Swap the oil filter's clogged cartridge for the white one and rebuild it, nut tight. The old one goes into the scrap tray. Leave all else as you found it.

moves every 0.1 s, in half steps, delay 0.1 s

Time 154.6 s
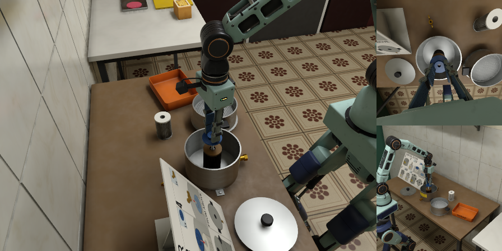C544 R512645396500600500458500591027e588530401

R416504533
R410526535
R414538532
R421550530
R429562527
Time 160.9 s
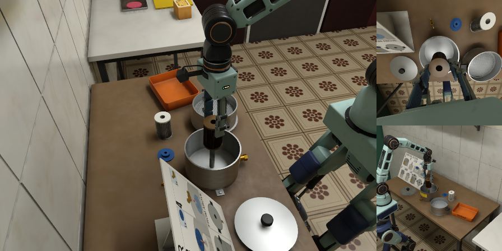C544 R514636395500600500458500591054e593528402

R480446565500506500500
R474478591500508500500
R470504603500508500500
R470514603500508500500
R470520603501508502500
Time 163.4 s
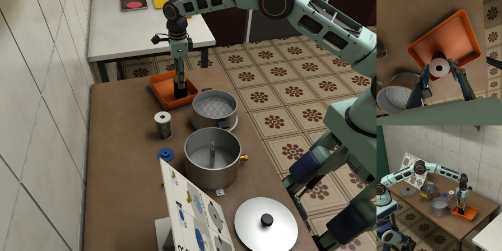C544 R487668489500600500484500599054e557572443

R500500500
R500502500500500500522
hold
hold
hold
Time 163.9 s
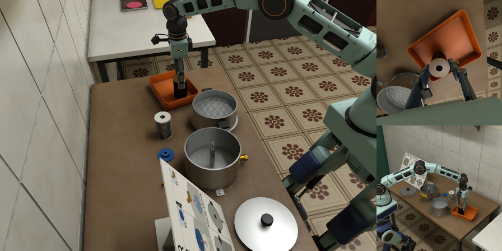C544 R487668489500600500484500599062e557572443

hold
hold
R500494500
R500472500
R499448496
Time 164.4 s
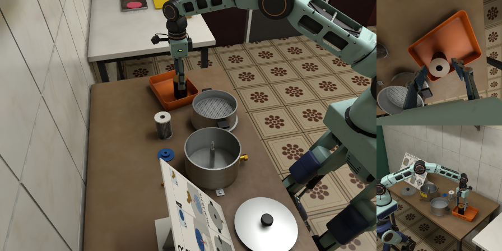C544 R487667489500600500484500599076e557572443

R494436476500496500500
R489440450500492500500
R481466424500490500500
R477492405500488500500
R475506399499486498500
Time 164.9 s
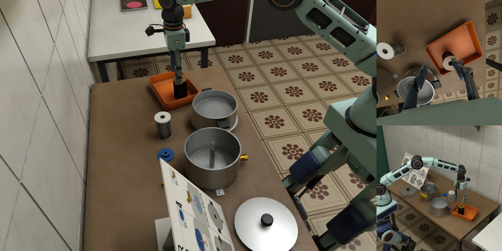C544 R484654476500600500478500598076e559564436

R476504397499484498500
R477504398500486500500
R476504401500486500500
R476504401500486500500
R477504410500488500500
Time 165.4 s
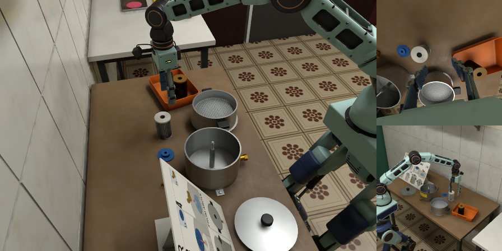C544 R477655449500600501464499593076e557559423

R483504434498492501500
R490502456498494501500
R495500477
R498500489499498498500
hold
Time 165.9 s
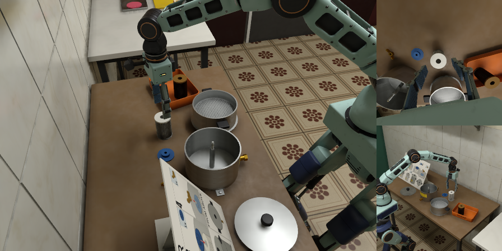C544 R473656435500600501459499591076e556559416

R499502498
hold
hold
R498520501
R496540501
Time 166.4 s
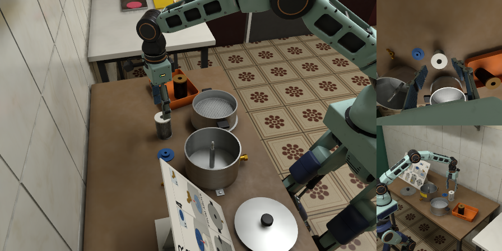C544 R473656434500600500458500591076e555560416

R494548499
R499544498
R500534500
R500524500
R500512500
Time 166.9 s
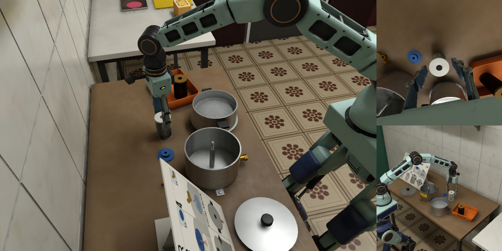C544 R473668434500600500458500591076e552564417

hold
hold
R500500500500500500468
hold
hold
hold
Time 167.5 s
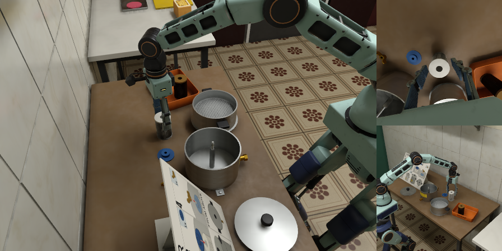C544 R473669434500600500458500591068e552565417

hold
hold
hold
hold
R500488500
R502472499
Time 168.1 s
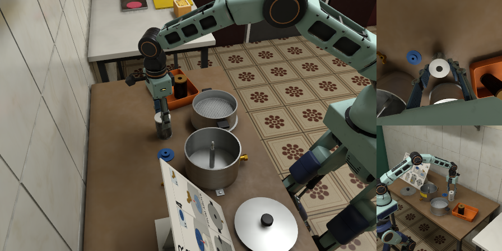C544 R473669434500600500458500591055e552565417

R511442491
R522420479
R538414463
R553420449500500500500
R558428443
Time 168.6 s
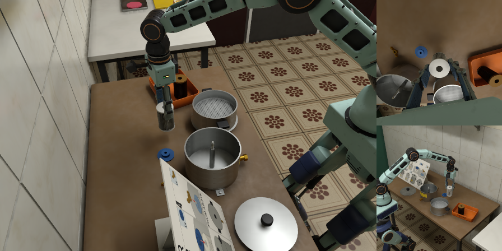C544 R477652430500600500458500591055e560554414

R562428441
R563432440
R566438436
R569452431
R575466428
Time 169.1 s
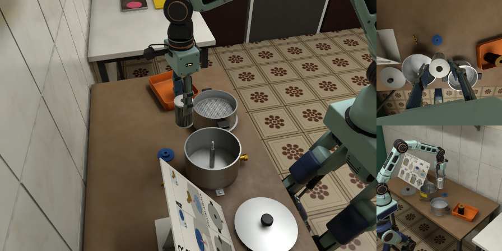C544 R494634413499600500458499591055e578536406

R575486428
R569502434
R544520454
R522530476
R507526493
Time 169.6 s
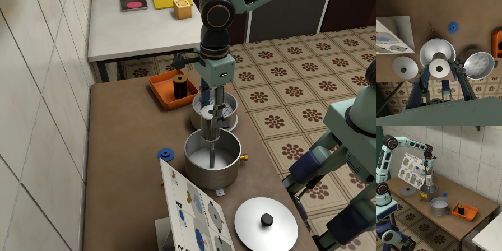C544 R512631396499600501458499591055e594528401

R502514499
R500504500
hold
hold
R500504500
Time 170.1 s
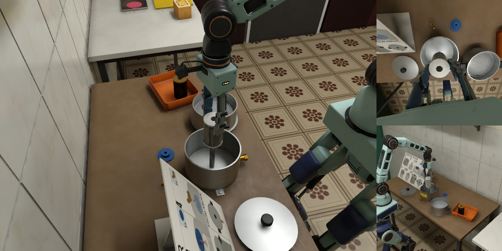C544 R513635395500600500458500591055e593528400

R498510501
R500514500
R500518500
R500530500
R500542500
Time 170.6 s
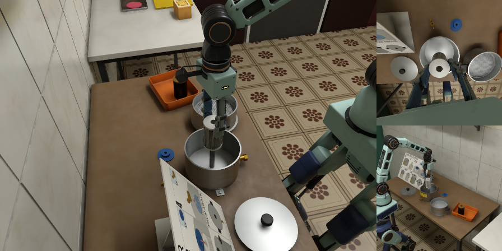C544 R513639395500600500458500591055e592528400

R500550500
R500552500
R500558500
R500564500
R500566500
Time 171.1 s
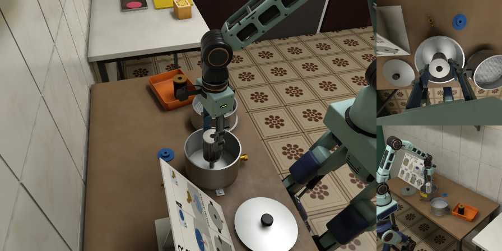C544 R513654395500600500458500591055e585532400

R500560500
R500544500
R500526500
R500512500
hold
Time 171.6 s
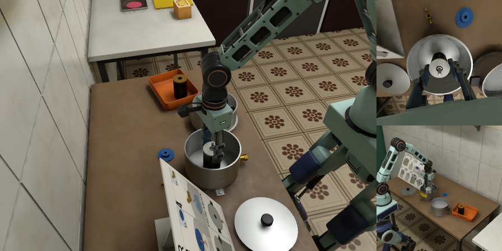C544 R513665395500600500458500591055e578536399

hold
R500506500500500500521
hold
hold
hold
hold
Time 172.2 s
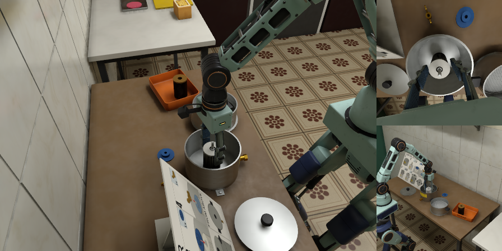C544 R513666395500600500458500591076e578536399

hold
R500488500
R500470500
R500450500
R500436500
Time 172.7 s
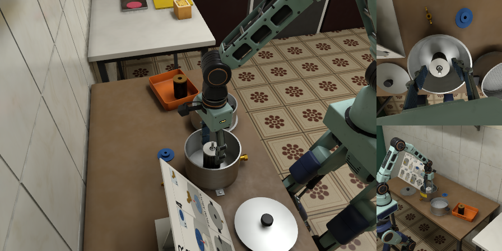C544 R513663395500600500458500591076e580535399

R496422501500500500473
R491408504
R470416512
R436438527
R410474537
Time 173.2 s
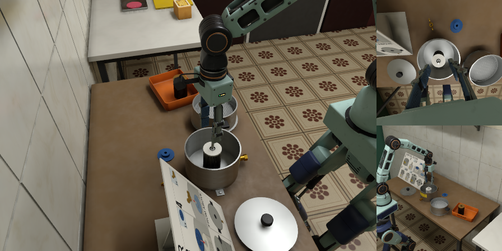C544 R510642396499600500458500591051e588530400

R400504541
R399528539
R407548537
R424568530
R443588523
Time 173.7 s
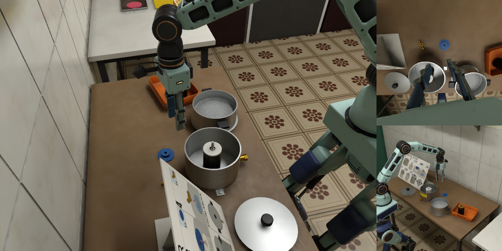C544 R485643406501600500458500591049e568544404

R462604515
R478608507
R491592504
R497570502
R498544501
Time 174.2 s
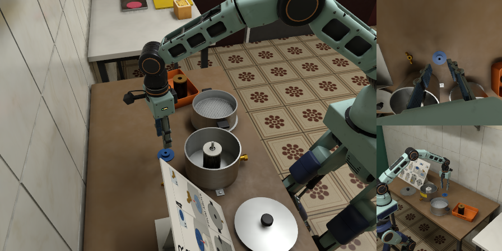C544 R476668410501600500458500591049e554560405

R499522498
R502510499
hold
hold
hold
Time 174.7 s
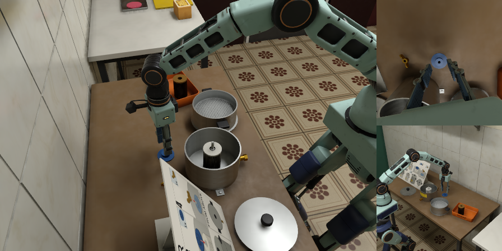C544 R475675410500600500458500591049e553562406

R500520500
R500540500
R500542500
R500530500
R500514500
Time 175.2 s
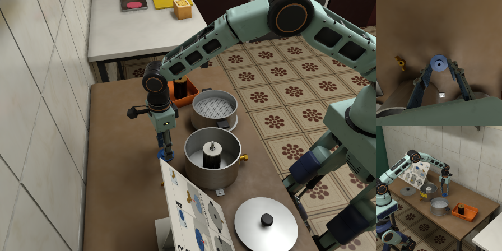C544 R476681410500600500458500591049e551565406

hold
hold
R500500500500500500468
hold
hold
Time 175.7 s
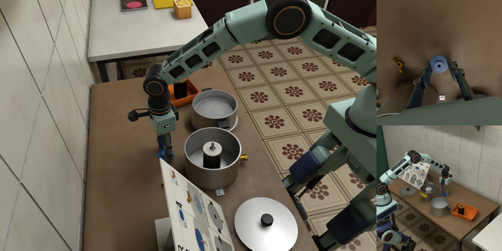C544 R475683410500600500458500591047e550566406

hold
hold
hold
hold
hold
R500488500
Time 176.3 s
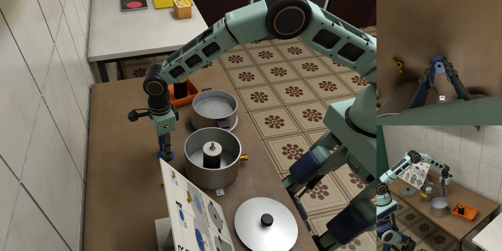C544 R475683410500600500458500591027e550566406

R502472499
R506440498
R511410495
R521396491
R531396489
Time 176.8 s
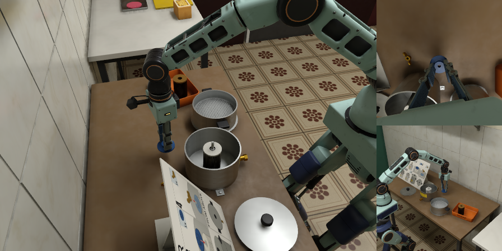C544 R477667409499600500458500591027e555559405

R548406483
R563416476
R579434468
R590456463
R598476460
